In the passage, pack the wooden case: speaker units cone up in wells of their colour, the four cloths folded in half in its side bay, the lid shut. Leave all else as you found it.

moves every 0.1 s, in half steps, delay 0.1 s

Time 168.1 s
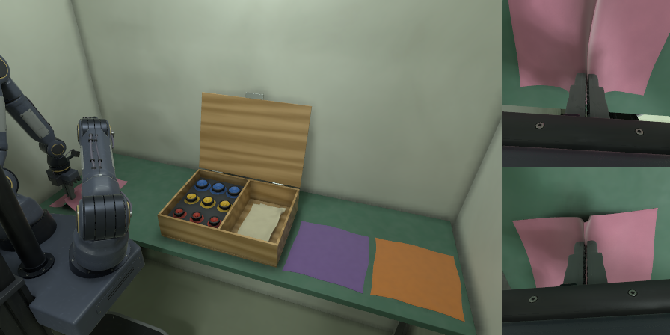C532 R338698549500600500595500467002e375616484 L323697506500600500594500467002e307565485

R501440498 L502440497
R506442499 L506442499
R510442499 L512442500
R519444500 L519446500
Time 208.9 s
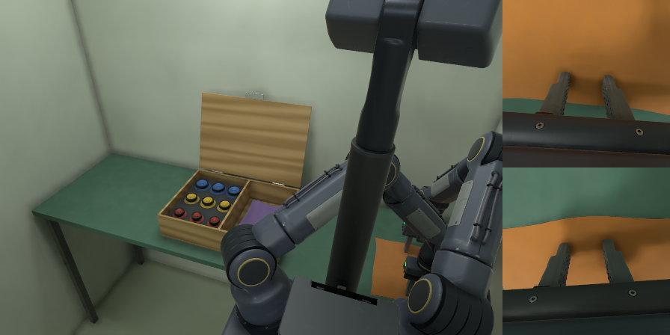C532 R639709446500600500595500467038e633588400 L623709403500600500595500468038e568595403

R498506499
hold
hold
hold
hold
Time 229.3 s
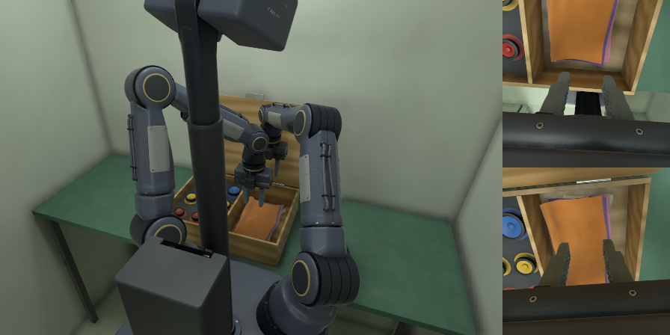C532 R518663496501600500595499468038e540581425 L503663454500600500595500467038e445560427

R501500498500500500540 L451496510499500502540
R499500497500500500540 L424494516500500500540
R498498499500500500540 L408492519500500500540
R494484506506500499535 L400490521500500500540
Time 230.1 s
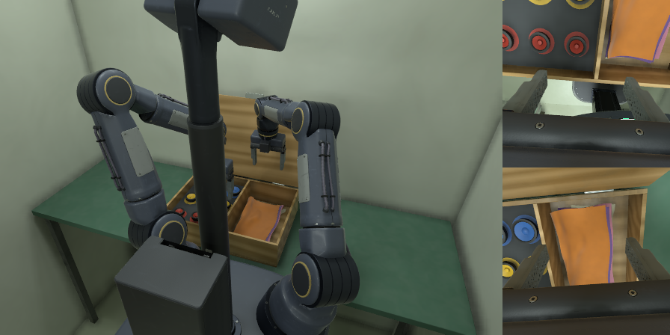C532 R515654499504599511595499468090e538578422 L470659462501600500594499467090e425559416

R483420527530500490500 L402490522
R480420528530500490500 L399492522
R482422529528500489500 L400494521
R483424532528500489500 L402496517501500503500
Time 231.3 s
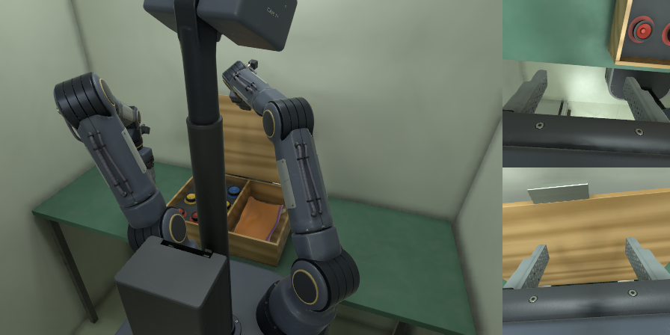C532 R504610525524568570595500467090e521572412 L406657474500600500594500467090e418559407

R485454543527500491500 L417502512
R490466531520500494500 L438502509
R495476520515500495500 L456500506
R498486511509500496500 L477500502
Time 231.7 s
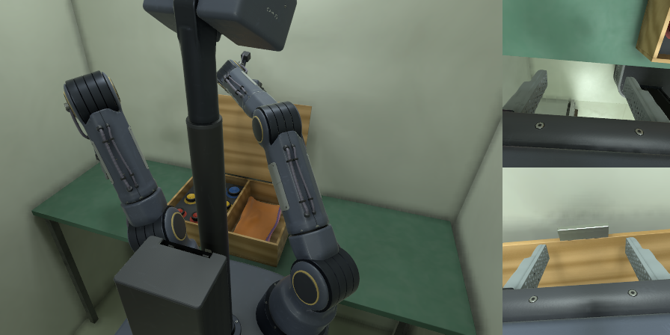C532 R501601534528553580595500467090e516576414 L390657477500600500594500467090e418560414

L491500499
hold
hold
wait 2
R502500497 L503502499
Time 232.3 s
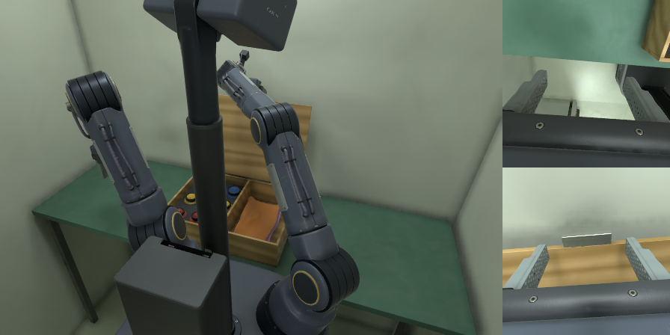C532 R501600535528551581595500467090e514577415 L388657477500600500594500467090e418561416

hold
R502500497 L504500498
hold
hold
hold
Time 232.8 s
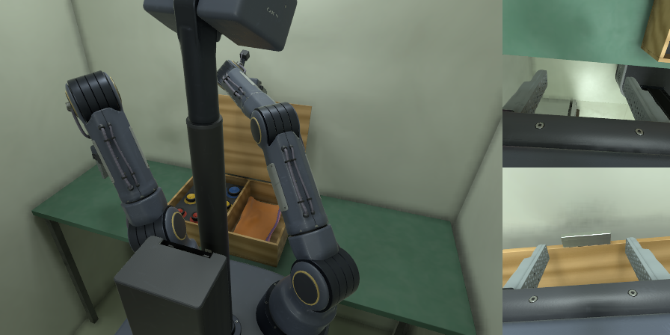C532 R501600534528551581595500467090e515576414 L388657477500600500594500467090e418561415

R507510511
R510518525
R513522532
R513520529
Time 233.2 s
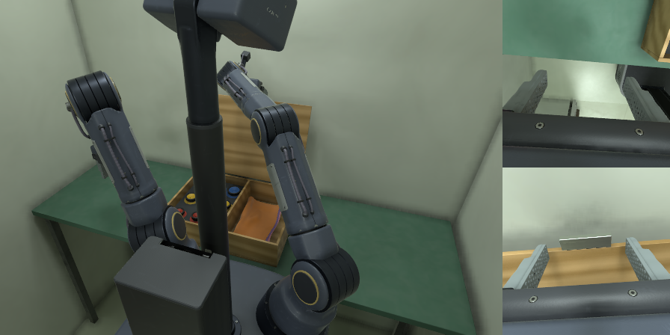C532 R502602537528551581595500467090e515579417 L388657477500600500594500467090e418561415

R510518525
R509516520
R505508510
hold
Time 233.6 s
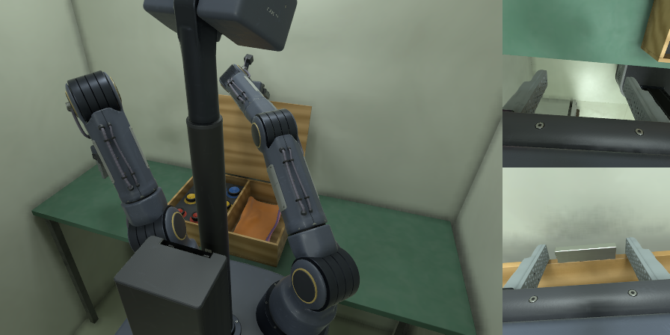C532 R504606543528551581595500467090e515584422 L388657477500600500594500467090e418561415

hold
hold
hold
R502500497500500500493
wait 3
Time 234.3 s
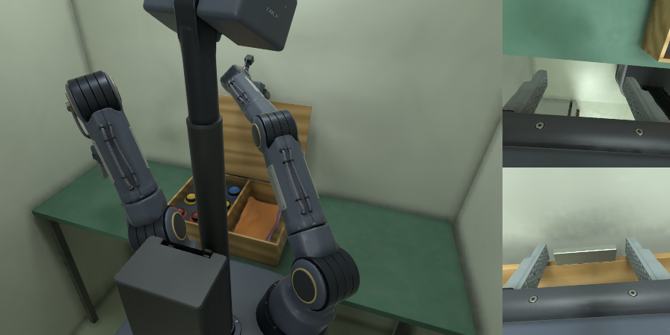C532 R504606544528551581595500467090e515584423 L388657477500600500594500467090e418561415

R501500498502500501493
R501500498502500501493
R500500496500500500493
R500500496500500500493
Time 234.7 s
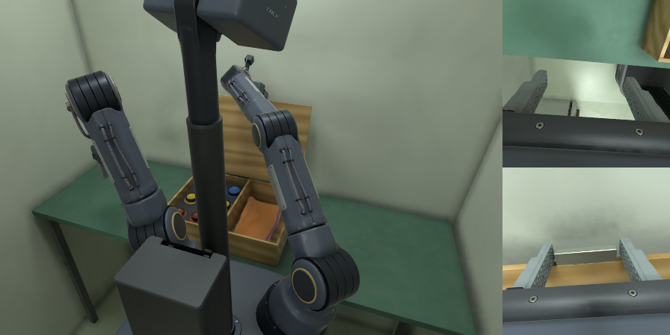C532 R504606544528550582595500467073e515584423 L388657477500600500594500467090e418561415

R501500498500500500493
R504500498500502500493
hold
hold
R504500498500500500504
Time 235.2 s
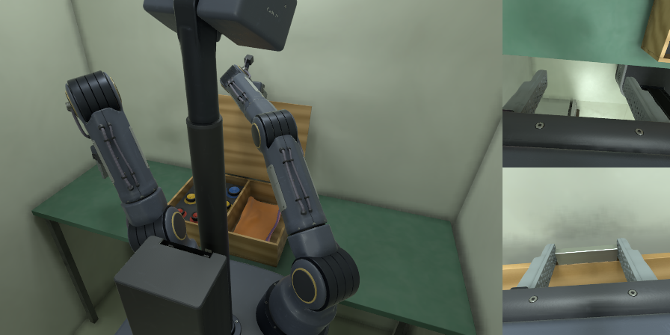C532 R504606544528551582595500468070e515584423 L388657477500600500594500467090e418561415

hold
L501500498
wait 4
R499496483497502501500
R494492468
R487490452494502501500
R485490441491502504500
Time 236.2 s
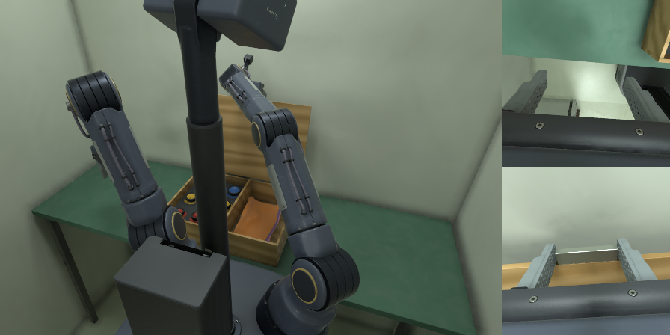C532 R503605540528552581595500467070e515580419 L388657477500600500594500467090e418561416

R482492437490502505500
R482496437491502504500
R482498437491502504500
R482502437491502504500
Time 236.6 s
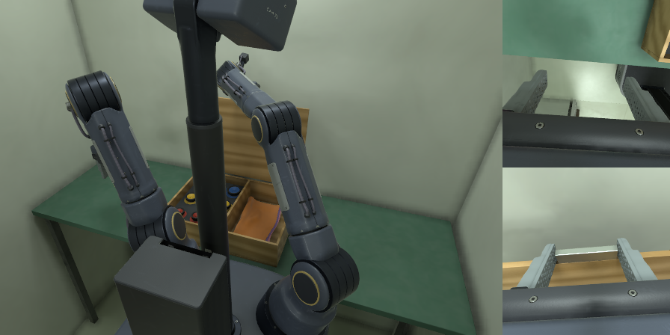C532 R499603529527557578595500468069e515574412 L388657477500600500594500467090e418561416

R484504438489502503500
R482506437488502504500
R482510437490500505500
R482512437491500504500
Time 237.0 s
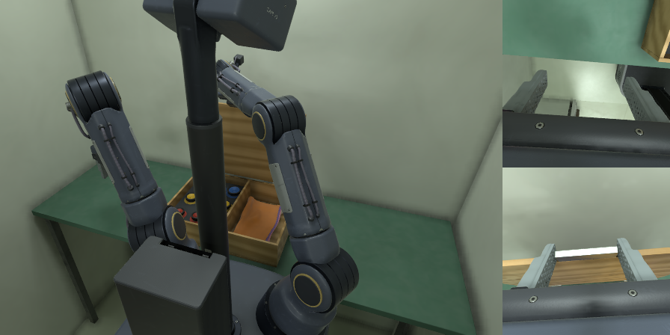C532 R495603516526563573594500467070e516568404 L388657477500600500594500467090e418561416

R484514438491502504500
R483516440491502504500e511484474
R483520440491502504500
R485522441488502504500
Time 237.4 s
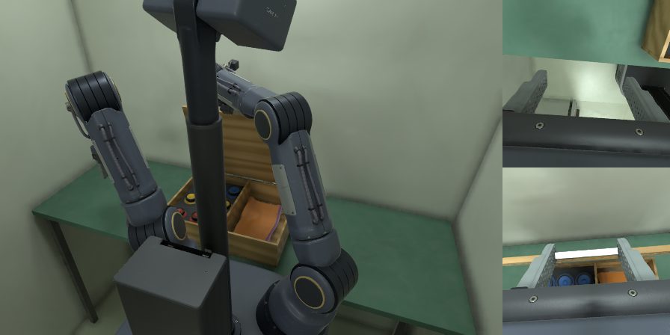C532 R490606503524568569595500467069e518564396 L388657477500600500594500467090e418561416

R484524443488502504500
R484526443491500504500
R484528443491500504500
R485530444489502503500
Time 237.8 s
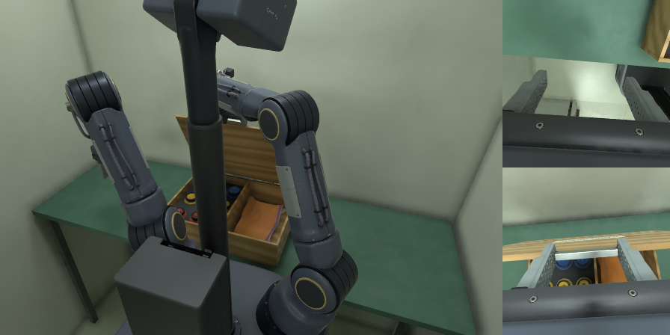C532 R486611492522573565595500467070e519561391 L388657477500600500594500467090e418561416

R486532447488502504500
R485534448489500503500
R487536449491502504500
R487538449491502504500
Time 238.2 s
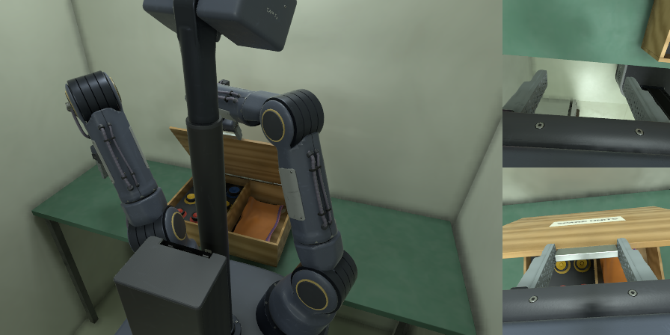C532 R482617480520578559595500467069e520560386 L388657477500600500594500467090e418561416

R486542451489502503500
R487542452489500503500
R488546455491500504500
R488546455491502504500
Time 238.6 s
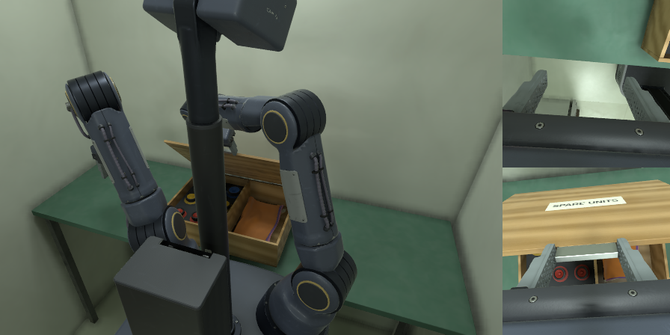C532 R479627469518583553595500467070e520559383 L388657477500600500594500467090e418561416

R489548458491502504500
R489550460489500503500
R491552461489502503500
R490552463489502503500
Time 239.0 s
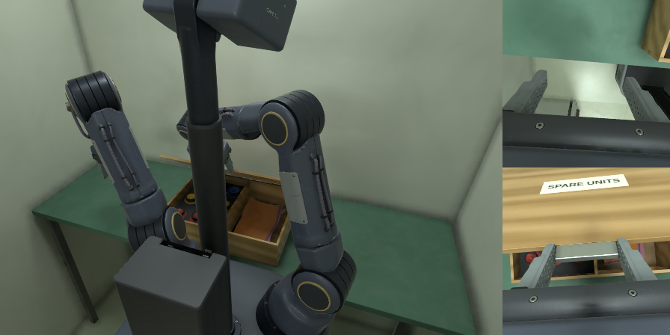C532 R476637461516586548595500467070e519559382 L388657477500600500594500467090e418561416

R491554466491502504500
R492556467489500503500
R493556470489500503500
R494556472489500503500
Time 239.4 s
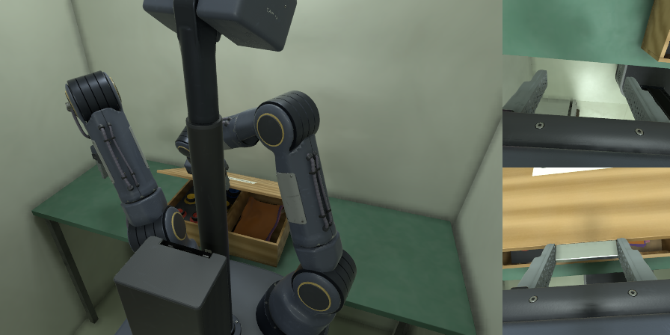C532 R474647454515589542595500467069e517560383 L388657477500600500594500467090e418561416

R494560472489502503500
R494562475489502503500
R495560481489500503500
R497562482489500503500
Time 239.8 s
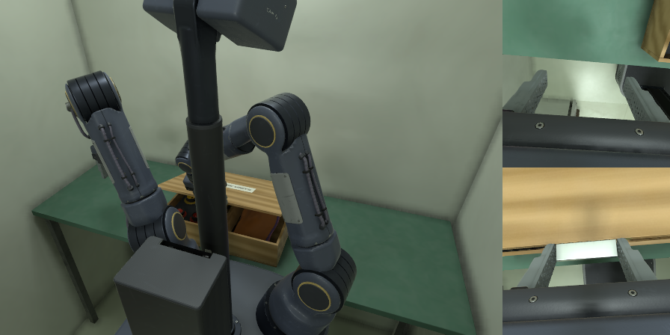C532 R472659449513592536594500467069e514561385 L388657477500600500594500467090e418561416

R498564485489500503500
R497566486488502504500
R499558490488500504500
R500552493489502503500
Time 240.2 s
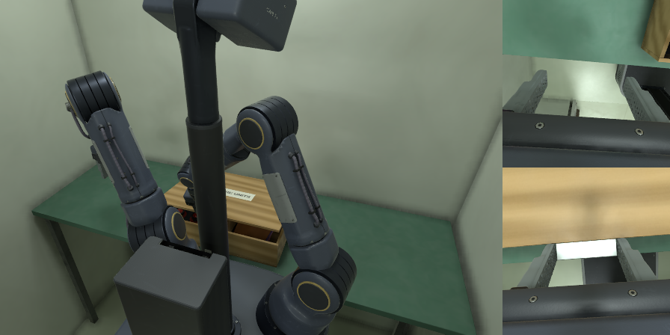C532 R471672446511595531595500467070e509565390 L388657477500600500594500467090e418561416

R500542496492500502500
R502530497494502501500
R502516497497502501500
hold
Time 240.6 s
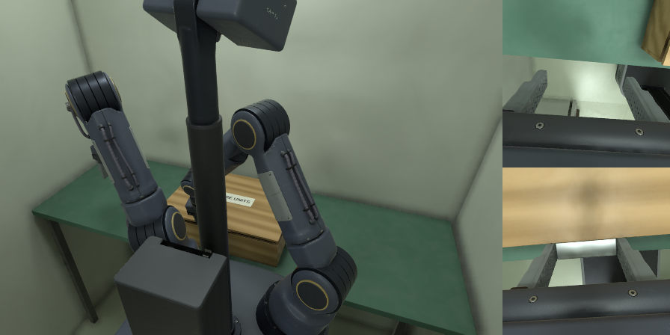C532 R470681445509596526595500467070e506568395 L388657477500600500594500467090e418561416

hold
hold
R501502498
R501506498
R501510498
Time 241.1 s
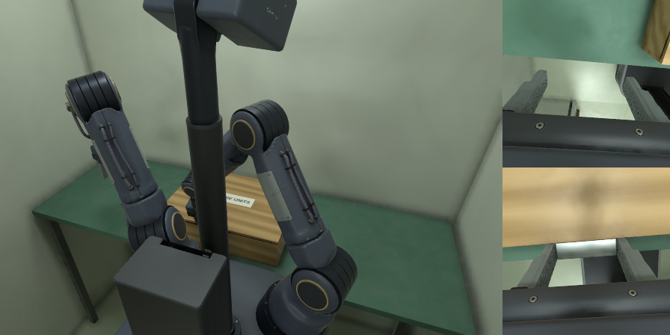C532 R470682445509596526595500467070e506568395 L388657477500600500594500467090e418561416

R501510498
R501508498
R501510498
R501502498500500500500
hold
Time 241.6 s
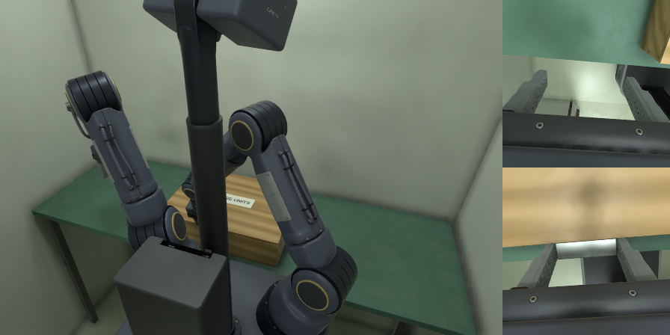C532 R470683445509596526595500467070e505569395 L388657477500600500594500467090e418561416

hold
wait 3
R501502498498500499520
hold
hold
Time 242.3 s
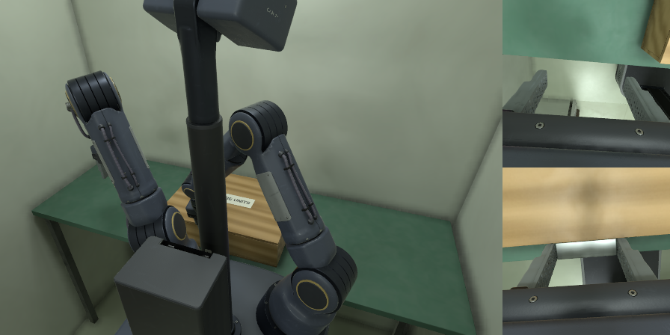C532 R470683445509596525595500467070e505569396 L388657477500600500594500467090e418561416

hold
hold
hold
hold
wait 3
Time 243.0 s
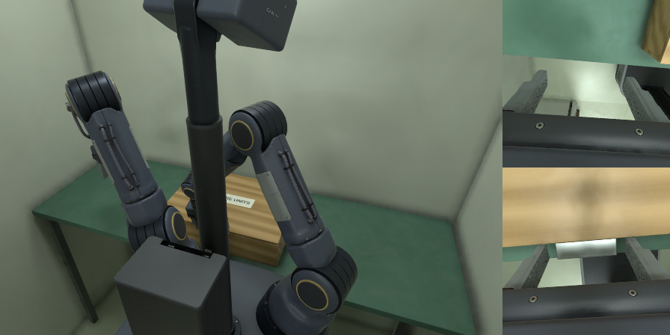C532 R470683445509596525595499467090e505569396 L388657477500600500594500467090e418561416

hold
R502502501
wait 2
R503480499493502503500
R504458498487502506500
R516440493483500508500
R532436487480500509500
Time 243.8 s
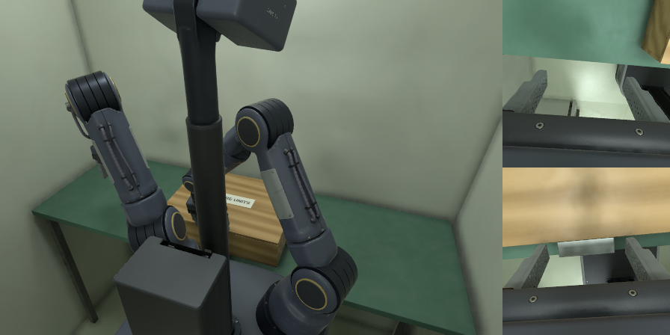C532 R471679445507598520594500466090e510567397 L388657477500600500594500467090e418561416

R556452478485500505500
R576474472492500502500
R587486467494500501500
R589486466
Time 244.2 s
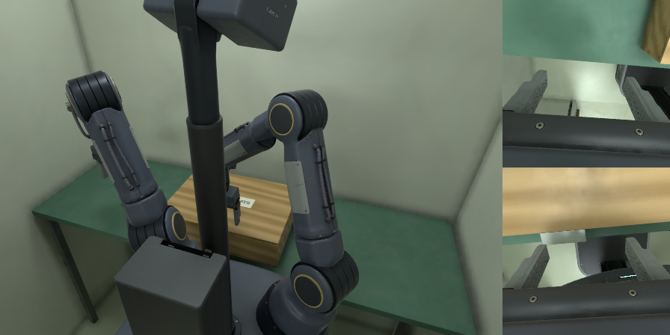C532 R481669441503599510594500467090e526562395 L388657477500600500594500467090e418561416

R586486468497500501500
R588486468496500500500
R588488468494500501500
R586488468
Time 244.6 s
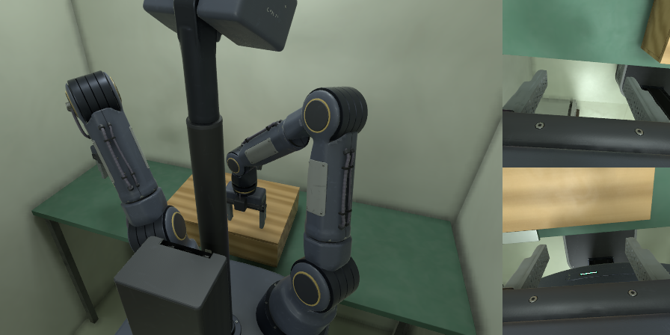C532 R500665434502600508594501467090e541557386 L388657477500600500594500467090e418561416

R588486468497500501500
R588486468496500500500
R588486468496500500500
R586486468496500500500
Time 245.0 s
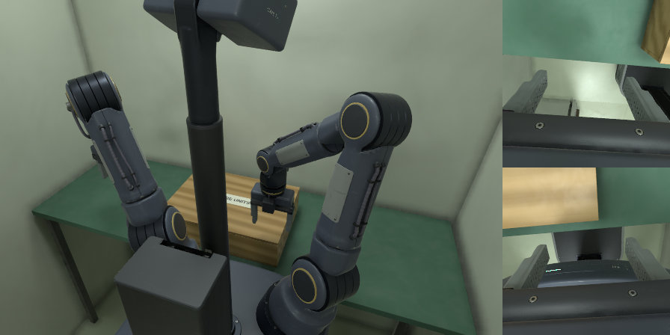C532 R518662427501600505594501467090e555556375 L388657477500600500594500467090e418561416

R586488468496500500500
R586488468496500500500
R580488470
R571490473497502501500
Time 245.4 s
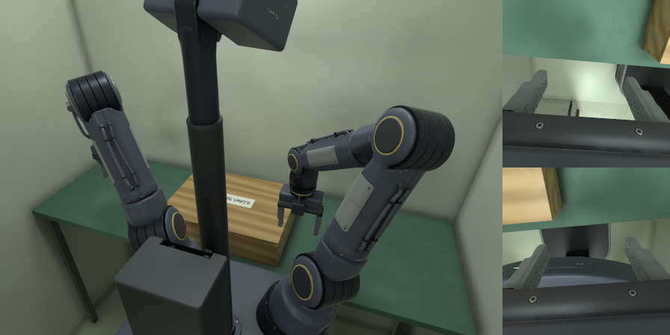C532 R539659420500600502594501467090e566558357 L388657477500600500594500467090e418561416

R557492481497500501500
R539494486
R521498492498500499500
hold
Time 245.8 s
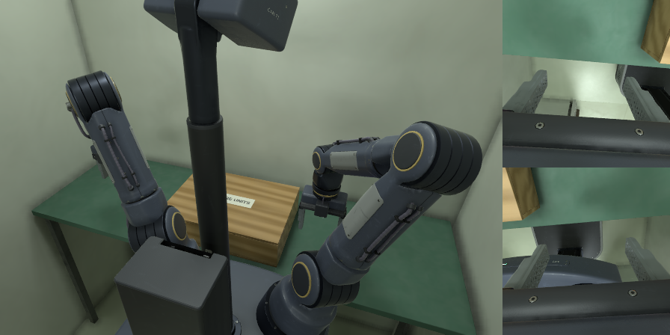C532 R549657416499600501594501467090e568560351 L388657477500600500594500467090e418561416

hold
R500500500
hold
hold
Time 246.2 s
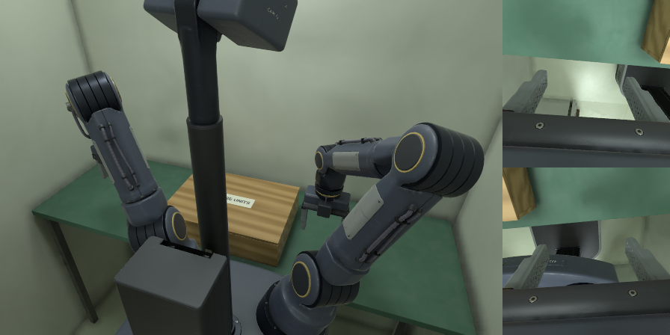C532 R550657416499600500594500467090e568560351 L388657477500600500594500467090e418561416

hold
hold
hold
hold
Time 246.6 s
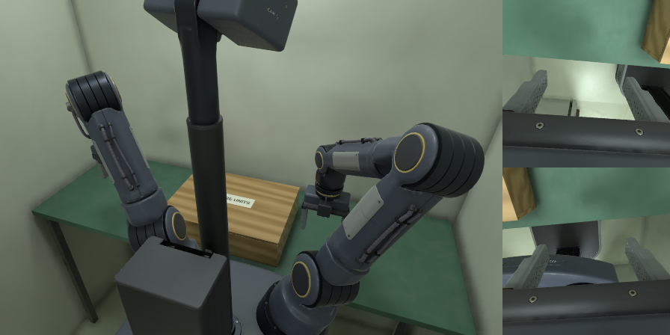C532 R550657416499600500594500467090e568560351 L388657477500600500594500467090e418561416

hold
hold
hold
hold
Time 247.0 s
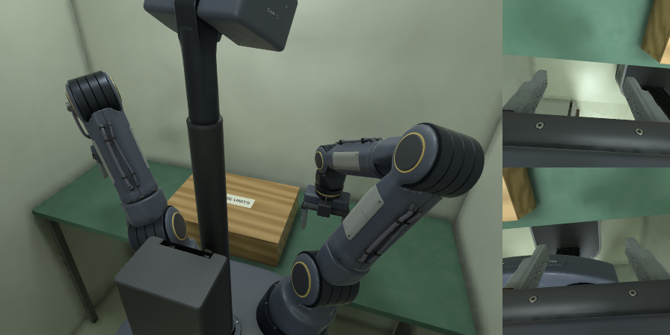C532 R550657416499600500594500467090e568560351 L388657477500600500594500467090e418561416

done
